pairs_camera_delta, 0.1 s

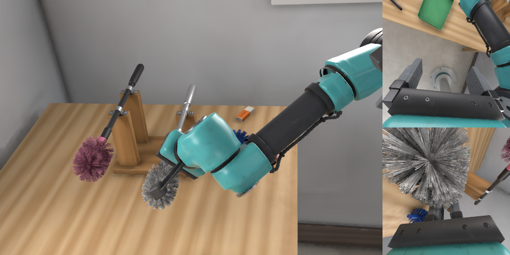R -42 73 1015, -39 26 88, -82 -54 -21, 15. L 300 -3 690, -35 71 62, 6 -64 76, 94. Camera 1575, -10 -80 -59

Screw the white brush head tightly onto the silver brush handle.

R: position x=+2 y=+1 z=+0 rotation rx=+1.7 ry=-4.1 rz=+5.4 grip=-15 | L: position x=+0 y=+0 z=+0
